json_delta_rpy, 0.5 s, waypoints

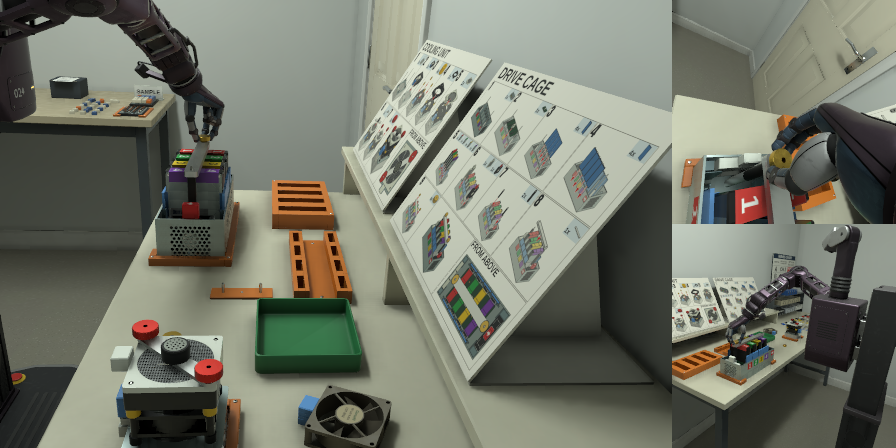R 452 21 176, -1 -1 -100, 61 79 -1, 17, tips 12 25 104, 20 53 105, 5 57 105, -8 33 48, -18 33 44. Base. Camera 585 -1165 458, 13 92 -37, 99 -11 6

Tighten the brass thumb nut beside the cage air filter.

{"arm": {"position": {"x": 1.7, "y": 0.2, "z": -0.2}, "rotation": {"roll": 0.2, "pitch": -0.4, "yaw": -59.4}, "grip": 0.03, "thumb": {"thumb_x": 1.2, "thumb_y": 13.0, "thumb_z": -4.0}, "index": {"index_x": -2.3, "index_y": -8.2, "index_z": -2.9}, "middle": {"middle_x": 0.2, "middle_y": -9.7, "middle_z": -2.9}, "ring": {"ring_x": -0.6, "ring_y": 1.8, "ring_z": -1.7}, "little": {"little_x": 0.1, "little_y": 0.8, "little_z": -0.6}}, "base": {"forward": 0.0, "left": -0.2, "turn_left": 0.0}}
